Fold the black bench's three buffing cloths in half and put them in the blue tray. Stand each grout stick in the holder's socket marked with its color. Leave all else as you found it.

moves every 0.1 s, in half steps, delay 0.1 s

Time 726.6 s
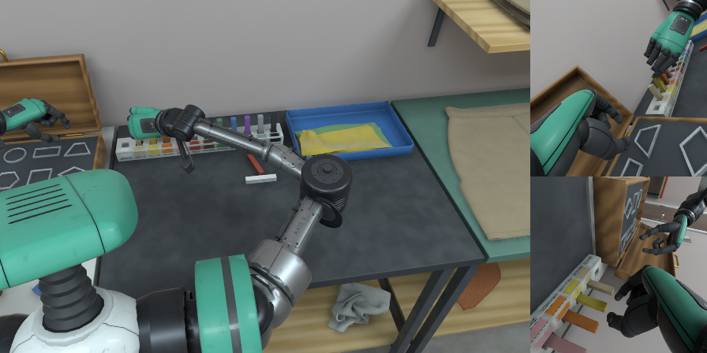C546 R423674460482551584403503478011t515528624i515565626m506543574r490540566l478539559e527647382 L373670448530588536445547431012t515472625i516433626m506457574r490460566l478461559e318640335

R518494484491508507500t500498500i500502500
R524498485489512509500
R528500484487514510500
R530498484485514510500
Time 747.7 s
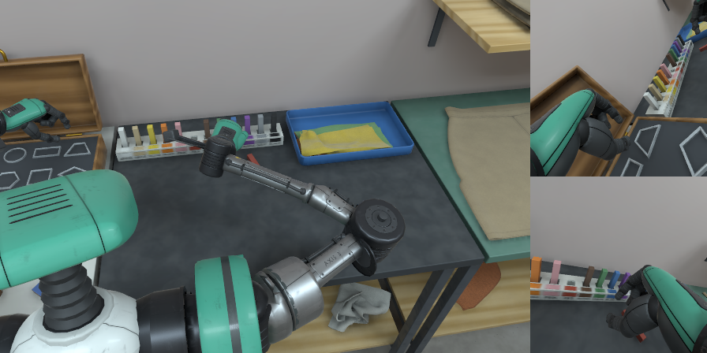C546 R472677443484589542535465587013t515527624i515567625m507543574r490541566l479539560e548658363 L373670448530588536445547431012t515472625i516433626m506457574r490460566l478461559e318640335

R534514498496526515500
R532516498496526515500
R532516498496524517500
R532516498496524517500
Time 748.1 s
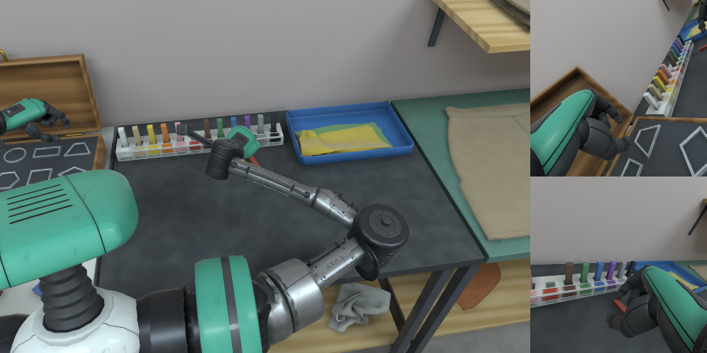C546 R479681442482588543555473579013t515527624i515567625m507543574r490541566l479539560e549659361 L373670448530588536445547431012t515472625i516433626m506457574r490460566l478461559e318640335

R532516498496524515500
R530516498496524515500
R528514498498522514500
R528514496498522514500
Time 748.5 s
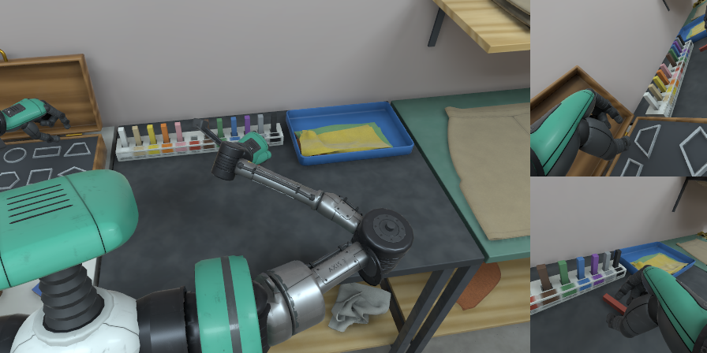C546 R486684442479587545573483567013t515527624i515567625m507543574r490541566l479539560e551660358 L373670448530588536445547431012t515472625i516433626m506457574r490460566l478461559e318640335

R528514496496522513500
R524512499496520513500
R522512499498518512500
R522510499497516510500
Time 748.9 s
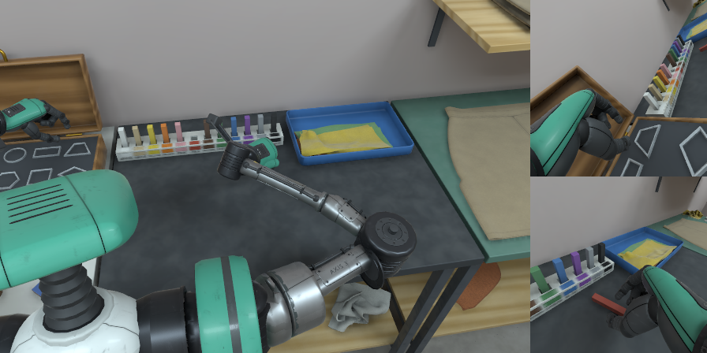C546 R491687442477586546582492556013t515527624i515567625m507543574r490541566l479539560e552660357 L373670448530588536445547431012t515472625i516433626m506457574r490460566l478461559e318640335

R522510497497516510500
R520508497497514508500
R516506498499512508500
R510504499
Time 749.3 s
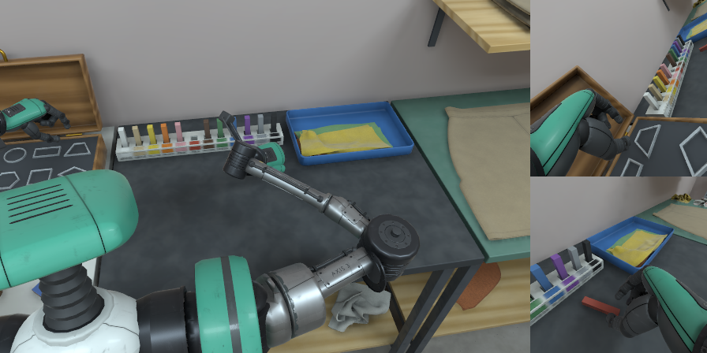C546 R496689441476585547588499547013t515527624i515567625m507543574r490541566l479539560e553660356 L373670448530588536445547431012t515472625i516433626m506457574r490460566l478461559e318640335

hold
hold
hold
R498504500500502500500
R498510500
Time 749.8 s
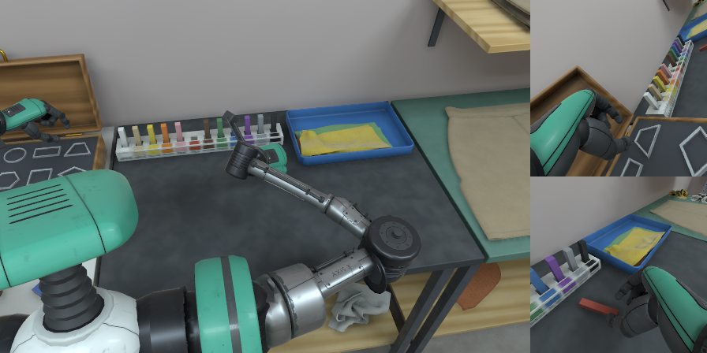C546 R496690441476585548589500545013t515527624i515567625m507543574r490541566l479539560e553660355 L373670448530588536445547431012t515472625i516433626m506457574r490460566l478461559e318640335

R500514500
R500514500
R500514500
R500514500
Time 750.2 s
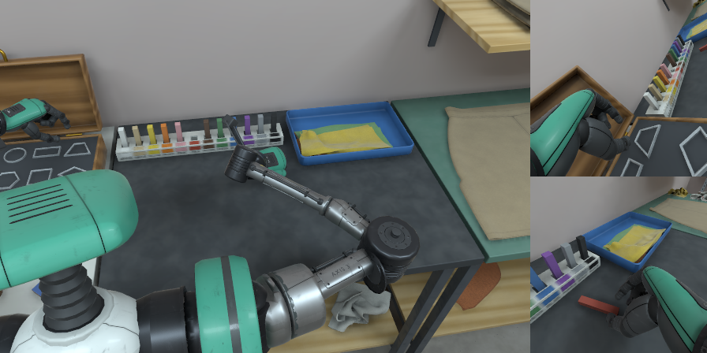C546 R496693442476585548590500544013t515527624i515567625m507543574r490541566l479539560e553661355 L373670448530588536445547431012t515472625i516433626m506457574r490460566l478461559e318640335

R500514500
R500512500
R500508500
R500508500
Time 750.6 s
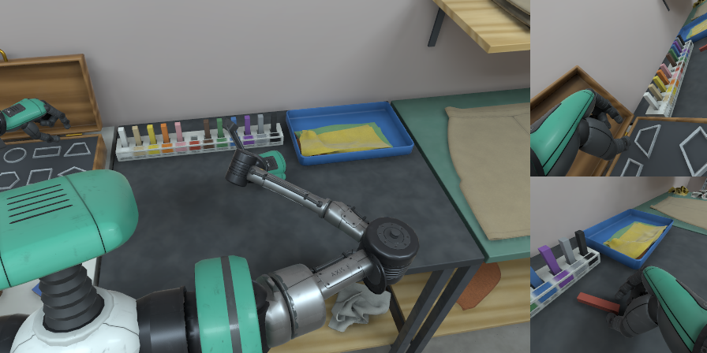C546 R496696442476585548590500544013t515527624i515567625m507543574r490541566l479539560e553661355 L373670448530588536445547431012t515472625i516433626m506457574r490460566l478461559e318640335

R500508498
R500506498
hold
hold
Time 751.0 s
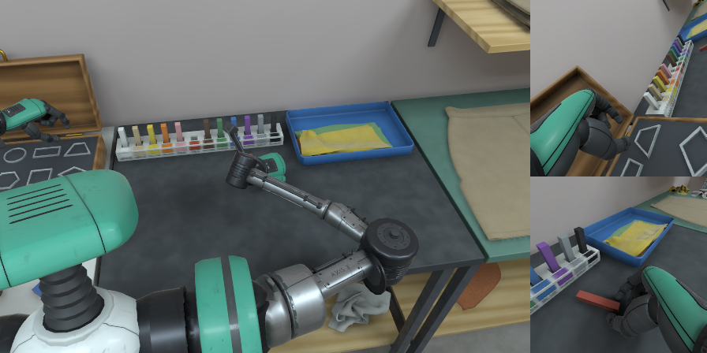C546 R496697442476585548590500544013t515527624i515567625m507543574r490541566l479539560e553662355 L373670448530588536445547431012t515472625i516433626m506457574r490460566l478461559e318640335

R500500500t500503500i500498500
Rt500505500i500496500
Rt500505500
Rt499505500i500496500
Rt499505500i500496500
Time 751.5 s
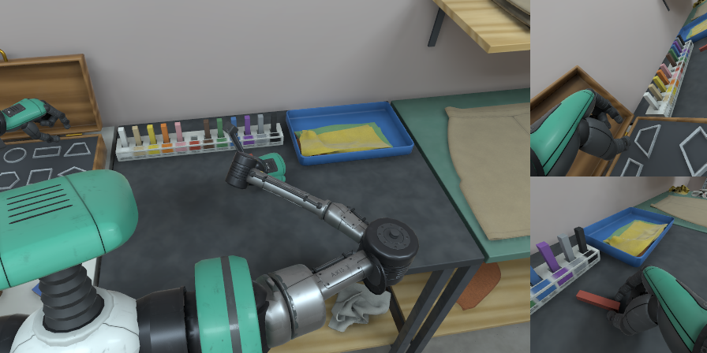C546 R496698442476585548590500544007t516531625i515563625m507543574r490541566l479539560e553662355 L373670448530588536445547431012t515472625i516433626m506457574r490460566l478461559e318640335

Rt499505500i500496500
Rt499506499i500496500
Rt499506499i500499500
Rt500504499i501497499
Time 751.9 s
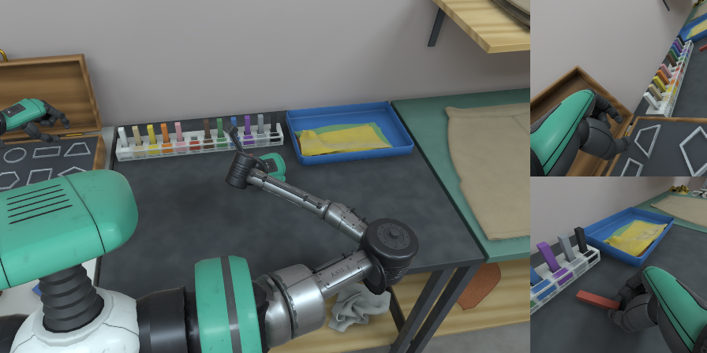C546 R496697442476585548590500544002t515534625i515561626m507543574r490541566l479539560e553662355 L373670448530588536445547431012t515472625i516433626m506457574r490460566l478461559e318640335

Rt500508497i501493497m500500497r500500498l500501498
Ri501492497r500500497l501500497
Rt500507498i501494498m500500497l501500497
Rt500505499i501496499m500500497r500500497l500500498
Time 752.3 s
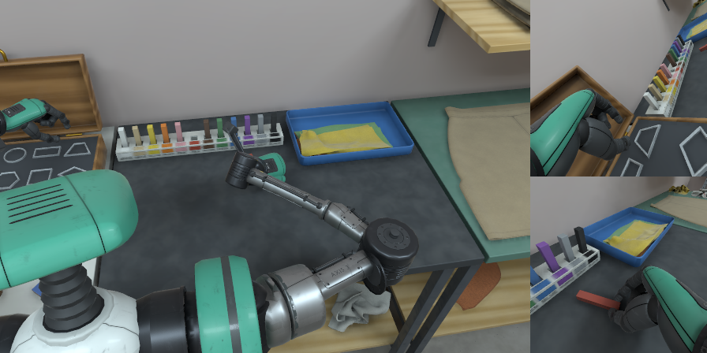C546 R496698442476585548590500544001t516535624i516560625m507543571r491540563l479539557e553662355 L373670448530588536445547431012t515472625i516433626m506457574r490460566l478461559e318640335

Rm500500497l500501498
Rr499501498
hold
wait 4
R500494500
